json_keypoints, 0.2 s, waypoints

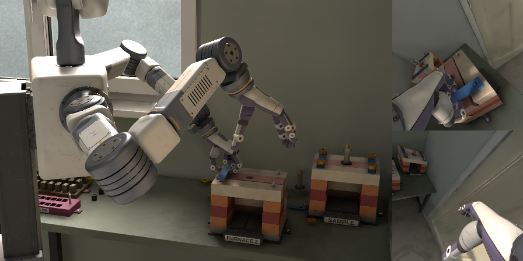R 420 -381 491, 0 0 -100, 100 0 0, 96, tips 15 -12 123, 21 106 124, 4 106 125, -13 107 122, -28 104 102. L 538 201 187, 1 -1 -100, -86 51 -1, 12, tips 17 -28 107, 18 -64 108, 6 -45 62, -10 -42 56, -22 -41 51. Base. Camera -41 -1502 896, 26 92 -30, 96 -27 0
{"right": {"points": [420.3, -380.8, 611.2, 362.2, -380.7, 491.2, 478.2, -380.8, 491.1], "thumb": [15.0, -12.0, 123.1], "index": [21.1, 105.7, 124.2], "middle": [4.0, 106.3, 125.3], "ring": [-12.5, 106.7, 121.6], "little": [-28.1, 104.4, 102.2]}, "left": {"points": [537.1, 202.4, 306.7, 524.2, 209.5, 186.5, 551.6, 193.0, 186.9], "thumb": [17.4, -27.9, 106.8], "index": [18.5, -64.3, 108.1], "middle": [6.4, -45.5, 62.4], "ring": [-10.4, -42.1, 55.9], "little": [-22.0, -41.5, 50.8]}, "base": [0.0, 0.0, 0.000]}

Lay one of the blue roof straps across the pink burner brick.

{"right": {"points": [420.2, -381.0, 611.0, 362.0, -380.9, 491.1, 478.0, -381.0, 490.9], "thumb": [14.9, -12.0, 123.1]}, "left": {"points": [536.9, 202.5, 299.3, 529.3, 206.4, 179.1, 546.5, 196.1, 179.4], "thumb": [17.4, -35.5, 102.7], "index": [19.8, -54.9, 103.5], "middle": [6.4, -45.1, 62.8], "ring": [-10.6, -42.3, 55.8], "little": [-21.3, -40.6, 51.4]}}
